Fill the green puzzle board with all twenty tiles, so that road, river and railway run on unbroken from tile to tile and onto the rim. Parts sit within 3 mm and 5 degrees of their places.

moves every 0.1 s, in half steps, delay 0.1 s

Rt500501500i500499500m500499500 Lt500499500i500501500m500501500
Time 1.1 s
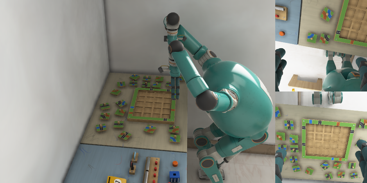C534 R543715664499600500498500400126t500425646i512574647m488574647e550693729 L539721590500600500502500600126t500575645i512426647m488426647e567700530

R500508497t500509500i500491500m500491500 L500510500t500491500i500509500m500509500
R501522496t500512500i500488500m500488500 L500526500t500488500i500512500m500512500e493518493
R501546488t500511499i500489499m500489499 L500552500t500489500i500511500m500511500e487536483
R501570481501500498500t500508499i500490499m500490499 L500578500t500492500i500511500m500511500e492542477
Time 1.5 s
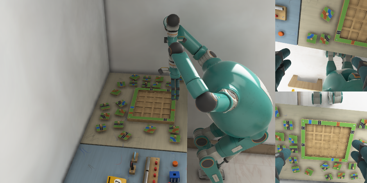C534 R543718664499600500498500400110t500435646i512563647m488563647e549694729 L539725590500600500502500600111t500565646i512437647m488437647e567701529

R502590477t500506500i500489500m500489500 L500602500t500494500i500511500m500511500
R503602475t500506500i500488500m500488500 L500616500500500500500t500494500i500511500m500511500
R504608474t500506500i500488500m500488500 L500614500t500494500i500511500m500511500
R503608472t500507500i500488500m500488500e474536491 L500600500500500500500t500493500i500511500m500511500
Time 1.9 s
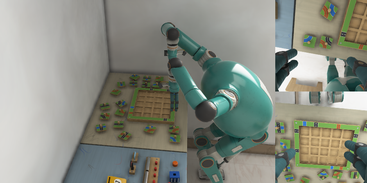C534 R543741658500600500498500400086t500445646i512548647m488548647e543702729 L539751590500600500502500600087t500556646i512451647m488451647e566712522

R503602475t500508500i500488500m500488500e478532489 L503576500t500492500i500511500m500511500
R504588478t500509500i500488500m500488500 L503548500t500492500i500512500m500512500
R503566485t500509500i500488500m500488500 L500524500t500491500i500512500m500512500
R503542490t500509500i500488500m500488500 L498510499t500491500i500512500m500512500
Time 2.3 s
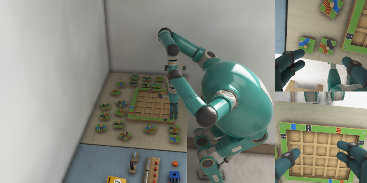C534 R544760653500600500498500400061t500455646i512533647m488533647e538709726 L539763589500600500502500600064t500546646i512465647m488465647e567716520

R502522494t500509500i500488500m500488500 L500502500t500491500i500512500m500512500
R500508497t500512500i500495500m500495500 Lt500489500i500506500m500506500
Rt500512500i500495500m500495500 Lt500488500i500506500m500506500
Rt500512500 Lt500487500
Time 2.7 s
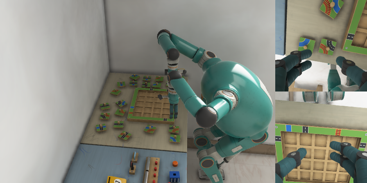C534 R544763652500600500498500400038t500468646i512524647m488524647e537710725 L539763589500600500502500600041t500533646i512475647m488475647e567716520

Rt500501500 Lt500498499i500503499m500503499
Rt500502500i500499500m500499500 Lt500497499
R500492500t500502500i500499500m500499500e494506498 L500492500t500497499i500502499m500502499e497498500
R500478500t500504499e487512493 L500478500499500502500t500495500i500502500m500502500e490498500
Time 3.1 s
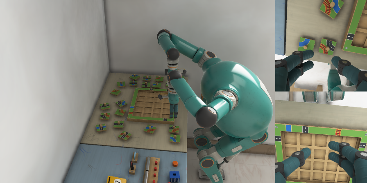C534 R544763652500600500498500400032t500472646i512521647m488521647e537710726 L539763589500600500502500600032t500528645i512479646m488479646e567716520

R501464498t500504500i500501500m500501500e487506491 L500464500t500497500e487492501
R501454498t500502500i500499500m500499500e490498490 L500452500t500499500i500499500m500499500e486490502
R502450501i500501500m500501500e493492490 L500448500t500499500e485488504
R500452500t500501500e496484492 L501452498i500499500m500499500e488484503
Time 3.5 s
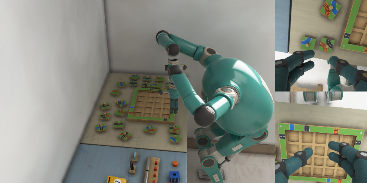C534 R544754652500600500498500400028t500476645i512521647m488521647e535711724 L539754590499600500502500600028t500524645i512479646m488479646e565715521

R500456500e499478492 L500456500t500499500e490480503
R500458500e500478493 L500458500e489480505
R500458500e500478493 L500458500e489480505
R500458500e500478493 L498458499e488482506
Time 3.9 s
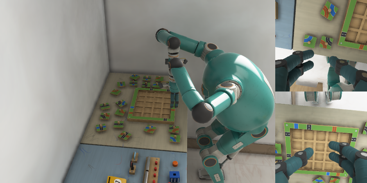C534 R544743652500600500497500400028t500477645i512522647m488522647e534706722 L539743589499600500502500600027t500523645i512479646m488479646e562709522

R500464500e499482494 L497464500e488486506
R498478499e499492494 L500480500e488496506
R498494499e496504495 L500494500e489510505
hold
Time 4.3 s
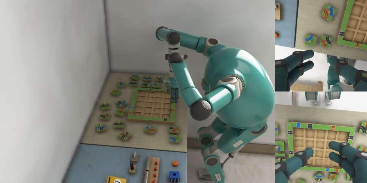C534 R544738652500600500497500400028t500477645i512522647m488522647e534704721 L539738589500600500502500600027t500523645i512479646m488479646e559709523

hold
hold
hold
L500500500 B500501501
B501504505
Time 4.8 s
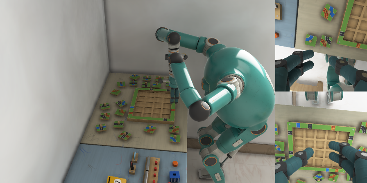C534 R544738652500600500497500400028t500477645i512522647m488522647e534704721 L539738589500600500502500600027t500523645i512479646m488479646e559709523

B502509512
B503516520
R500500497 B505522527
B506527533
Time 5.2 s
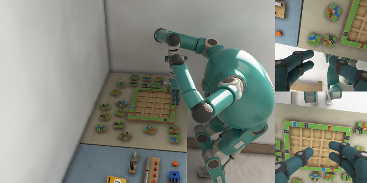C534 R543738646500600500501500400028t500477645i512522647m488522647e531704714 L540738583500600500499500600027t500523645i512479646m488479646e562709517

B506530538
B506533542
B507535543
B507536544
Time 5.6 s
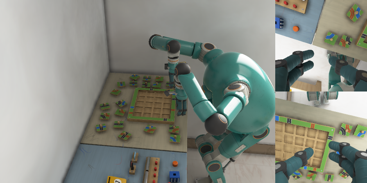C534 R541738619500600500513500401028t500477645i512522647m488522647e519704682 L546738557500600500486500599027t500523645i512479646m488479646e578709491

B507536544
B506534543
B506531539
B506527534
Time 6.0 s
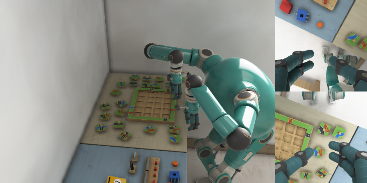C534 R541738595500600500525500403028t500477645i512522647m488522647e513704659 L554738533500600500475500597027t500523645i512479646m488479646e591709475

B505523529
B503518523
B502512515
B501505507
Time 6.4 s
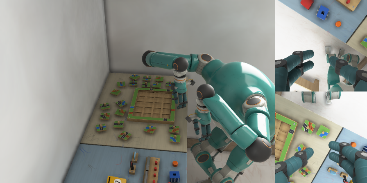C534 R544738575500600500534500406028t500477645i512522647m488522647e510704635 L562738515500600500466500594027t500523645i512479646m488479646e606709460

hold
hold
hold
hold
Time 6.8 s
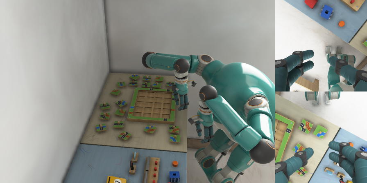C534 R545738575500600500535500406028t500477645i512522647m488522647e510704635 L563738515500600500465500594027t500523645i512479646m488479646e607709460

hold
hold
R489504515500504500500e499490526
R479510532500508500500e499482553
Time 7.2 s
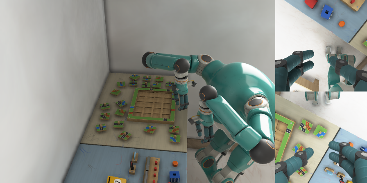C534 R545738574500600500535500406028t500477645i512522647m488522647e510704635 L563738514500600500465500594027t500523645i512479646m488479646e607709460

R464518558500512500500e501476592
R449524581500518500500e503492616
R438528600498522499500e511512636
R433534610500524497500e523522647
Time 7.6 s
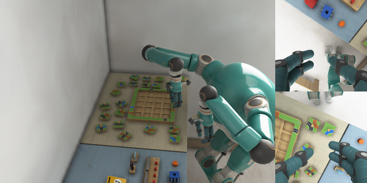C534 R537742586499600500526500403028t500477645i512522647m488522647e510701653 L563738514500600500465500594027t500523645i512479646m488479646e607709460

R434538615501524498500
R436534616502524501500
R438536618502526501500
R439536619500526500500
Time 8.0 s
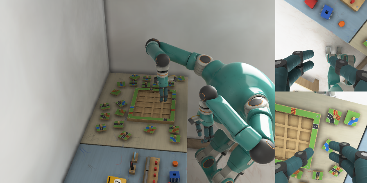C534 R522750614500600500506500400028t500477645i512522647m488522647e522706690 L563738514500600500465500594027t500523645i512479646m488479646e607709460

R441536620500526500500
R442534621500526500500
R445534621502524501500
R447536622502524501500
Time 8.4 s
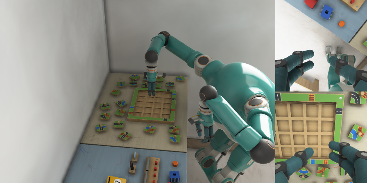C534 R510758640501600499486499401028t500477645i512522647m488522647e542702709 L563738514500600500465500594027t500523645i512479646m488479646e607709460

R450536624502526501500
R452536625502526501500
R454536625502526501500
R456536626502526501500
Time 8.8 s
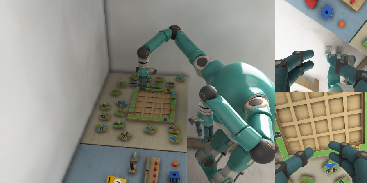C534 R501765664501600500470500404028t500477645i512522647m488522647e553698715 L563738514500600500465500594027t500523645i512479646m488479646e607709460

R459536626500524503500e526494509
R462536628500524503500
R464536629502526501500
R468536627502526501500
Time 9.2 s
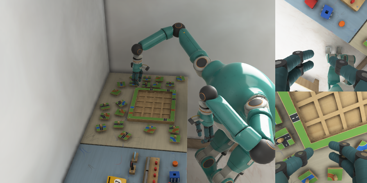C534 R492772691500600499453500412028t500477645i512522647m488522647e559696717 L563738514500600500465500594027t500523645i512479646m488479646e607709460

R470542614502522501500
R475544596502518501500
R484542567502512501500
R491536543502508501500
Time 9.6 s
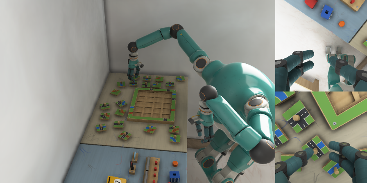C534 R485782718500600500438500422028t500477645i512522647m488522647e554699716 L563738514500600500465500594027t500523645i512479646m488479646e607709460

R496522519
hold
hold
hold
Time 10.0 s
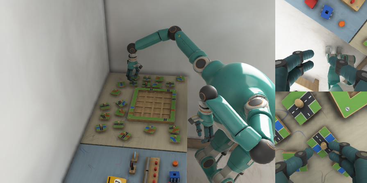C534 R485786722500600500436500423028t500477645i512522647m488522647e553700716 L563738514500600500465500594027t500523645i512479646m488479646e607709460

R500510497t500504500i500496500m500496500
R501520496t500505500i500495500m500495500
R501522496t500505500i500495500m500495500
R500516497t500505500i500495500m500495500
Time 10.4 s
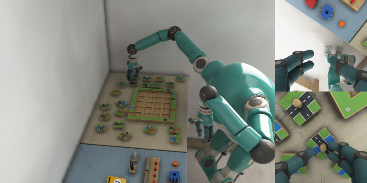C534 R485788721500600500436500423022t500480645i512519647m488519647e553701716 L563738514500600500465500594027t500523645i512479646m488479646e607709460

R500512500t500505500i500495500m500495500
Rt500505500i500495500m500495500
R500502500t500505500i500495500m500495500
Rt500505500i500495500m500495500
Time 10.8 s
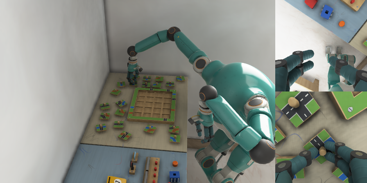C534 R485791721500600500436500423009t500487645i512513647m488513647e552702715 L563738514500600500465500594027t500523645i512479646m488479646e607709460

Rt500505500i500495500m500495500
Rt500499500i500499500m500494500
Rt500501499i500498499m500497499
R500496500t500503499i500497499
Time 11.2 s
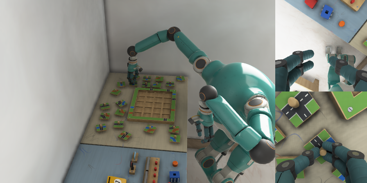C534 R484791721500600500436500423003t500489646i512510647m488509647e552702715 L563738514500600500465500594027t500523645i512479646m488479646e607709460

R502484501
R501470498500498500500t500504499
R506458485500488500500
R515454469500474500500
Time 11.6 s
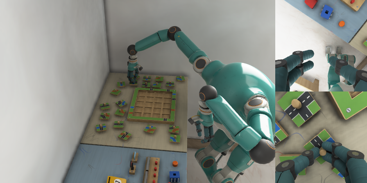C534 R485787721500600500437500423002t500489646i512509647m488509647e553701716 L563738514500600500465500594027t500523645i512479646m488479646e607709460

R530456445500454500500
R542466422498434499500
R550478403498418499500e536482508
R557490393498410499500e529490508
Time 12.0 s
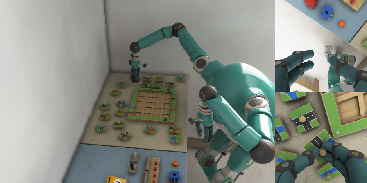C534 R492778707500600500473500404002t500490646i512509647m488509647e562694717 L563738514500600500465500594027t500523645i512479646m488479646e607709460

R561496388498406499500
R559498390498406499500
R552500400498416499500
R544502418498430499500
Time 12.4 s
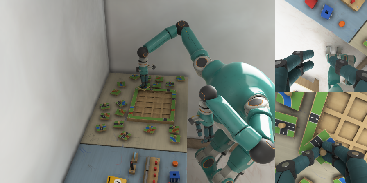C534 R504777683500600501541501409002t500490646i512509647m488509647e564693718 L563738514500600500465500594027t500523645i512479646m488479646e607709460

R532510442498450499500
R520520462498470499500
R510534483498486499500
R504540495
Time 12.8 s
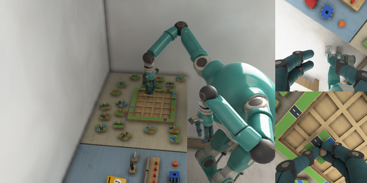C534 R510779672500600500567500426002t500490646i512509647m488509647e562694717 L563738514500600500465500594027t500523645i512479646m488479646e607709460

R500528500
hold
hold
hold
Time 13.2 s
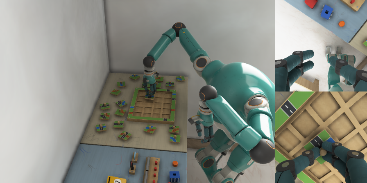C534 R510785672501600500568500427002t500490646i512509647m488509647e560695717 L563738514500600500465500594027t500523645i512479646m488479646e607709460

R500504503500498500500
R500508503501496498500
R500512500
R500514500
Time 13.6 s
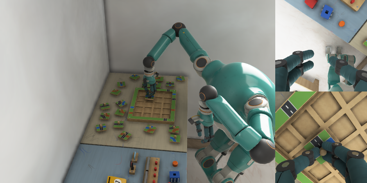C534 R510787672501600500570499428002t500490646i512509647m488509647e559696717 L563738514500600500465500594027t500523645i512479646m488479646e607709460

R500514500
R500512500
R500508500
R500504500
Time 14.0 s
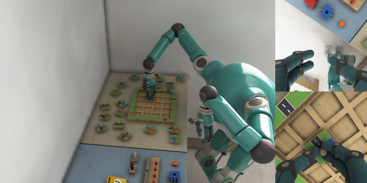C534 R510789672501600500570499428002t500490646i512510647m488509647e558696717 L563738514500600500465500594027t500523645i512479646m488479646e607709460

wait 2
R500502500t500501499i500499499m500500499
Rt500496500i500504500m500505500
R500500500t500490500i500510500m500510500
R500494500t500489500i500511500m500512500
R500476500i500509500
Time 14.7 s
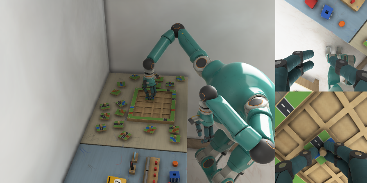C534 R510789672501600500570499428018t500482646i512517647m488517647e558696716 L563738514500600500465500594027t500523645i512479646m488479646e607709460

R499460502t500496500
R496458516500502500500i500502500
R487462535500506500500
R476478564499512502500e530492507
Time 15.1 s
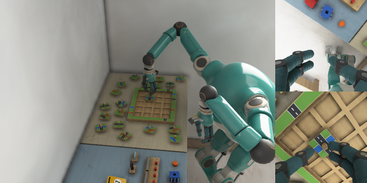C534 R510781674501600501569500427027t500478646i512522647m488522646e561694717 L563738514500600500465500594027t500523645i512479646m488479646e607709460

R468492593499516502500e527496507
R460500614500520500500
R456502626502522501500
R457502629502522501500
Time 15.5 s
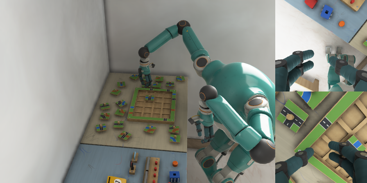C534 R501780699501600500557499418027t500478646i512522647m488522646e566692718 L563738514500600500465500594027t500523645i512479646m488479646e607709460

R455500631502522501500
R455500631502522501500
R455502628502520501500
R460510614502518501500
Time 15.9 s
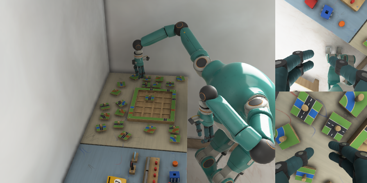C534 R493779723500600499545499411027t500478646i512522647m488522646e563694718 L563738514500600500465500594027t500523645i512479646m488479646e607709460

R467518597502516501500
R477524570502512501500
R484528543502508501500
R492520519
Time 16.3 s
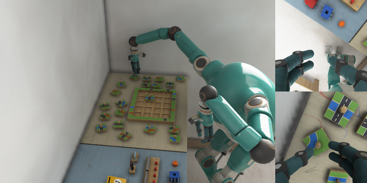C534 R487784742500600499535499406027t500478646i512522647m488522646e552703716 L563738514500600500465500594027t500523645i512479646m488479646e607709460

hold
R500500500503500500500
hold
R500500500
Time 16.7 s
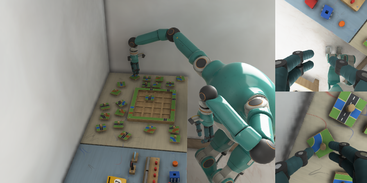C534 R486785743500600500534500406027t500478646i512522647m488522646e551703716 L563738514500600500465500594027t500523645i512479646m488479646e607709460

R500502500t500505500i500495500m500496500
R500512500t500506500m500495500
R500524497t500506500i500494500
R498526499t500506500i500494500m500495500
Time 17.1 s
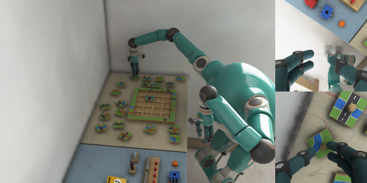C534 R486788743500600500534500406017t500483646i512517647m488518646e550704715 L563738514500600500465500594027t500523645i512479646m488479646e607709460

R500520500t500506500i500494500m500495500
R500512500t500506500i500494500m500495500
R498508499t500506500i500494500m500495500
Rt500506500i500494500m500495500
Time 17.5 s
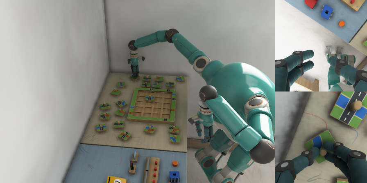C534 R486791743500600500534500406005t500489646i512511647m488513647e550705715 L563738514500600500465500594027t500523645i512479646m488479646e607709460

Rt500501499i500499499m500495500
Rt500503498i500497498m500499499
hold
Ri500498499
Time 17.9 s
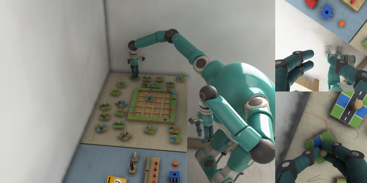C534 R486791743500600500534500406002t500491646i512509647m488511647e549705715 L563738514500600500465500594027t500523645i512479646m488479646e607709460

R502496501
R502484501
R501470498500502500500
R503458490500512500500
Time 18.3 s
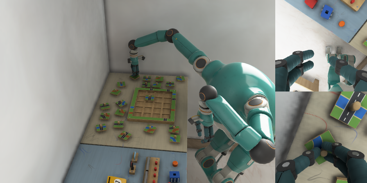C534 R486789743500600500534500406002t500491645i512509647m488512646e550705715 L563738514500600500465500594027t500523645i512479646m488479646e607709460

R504452481500526500500
R508456464500548500500
R512466449500568500500
R516478437500584500500e534480507
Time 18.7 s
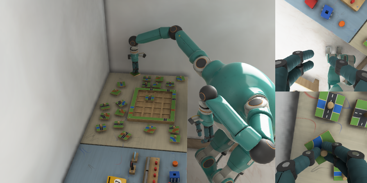C534 R488780737500600500508500400002t500491645i512509647m488512646e555700716 L563738514500600500465500594027t500523645i512479646m488479646e607709460

R517488431498594499500
R518494427497598500500
R518498427498600499500
R518500427500598500500
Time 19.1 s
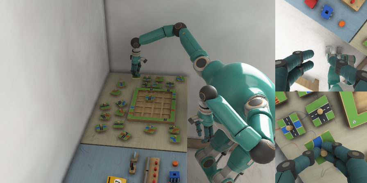C534 R492777720500600500436500423002t500491645i512509647m488512646e562695717 L563738514500600500465500594027t500523645i512479646m488479646e606709460

R518500427498598499500
R518498427498600499500
R518500427498600499500
R518500427500600500500
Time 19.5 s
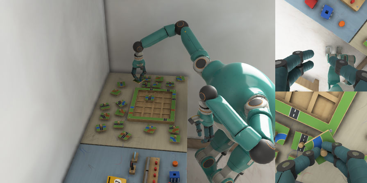C534 R495777704500600500401500485002t500491645i512509647m488512646e563692717 L563738514500600500465500594027t500523645i512479646m488479646e606709460

R519500430500598500500e500500500
R517500436498586499500
R514502446498574499500
R510510463500554497500
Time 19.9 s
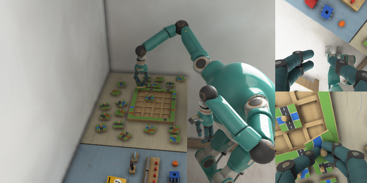C534 R499777690500600500412500548002t500491645i512509647m488512646e563691716 L563738514500600500465500594027t500523645i512479646m488479646e607709460

R505522476498532499500
R503534490500514500500
R502540497500504500500
R500526500
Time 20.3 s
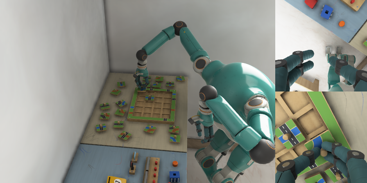C534 R500783687500600500420500560002t500491645i512509647m488512646e561693716 L563738514500600500465500594027t500523645i512479646m488479646e607709460

Ri500499500m500497499
hold
hold
R503504500504500505500
